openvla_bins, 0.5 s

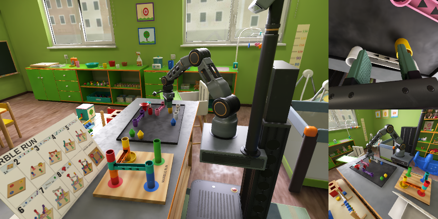R 29 -36 1415, 2 92 39, -29 -36 89, 48. Base. Camera 624, -4 -92 -40

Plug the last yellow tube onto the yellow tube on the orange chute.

140 121 161 128 130 127 131 128 128 128
